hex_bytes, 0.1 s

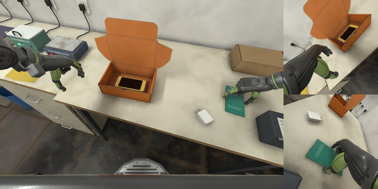R 446 502 323, 0 100 0, -93 0 37, 55, tips 15 0 124, 15 97 125, 6 44 74, -10 41 66, -22 39 60. L -273 376 328, 0 100 0, -51 0 -86, 70, tips 15 -4 124, 24 -89 125, 6 -89 125, -10 -40 66, -21 -39 59. Base. Head 0 55. Camera 515, 0 82 57, 100 0 0

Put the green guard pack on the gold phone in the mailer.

8047FF7E980080080071480080080080080080080080080080080080080080080080080080080080080046C800800800800800800800800800800800800800800800800800800800800
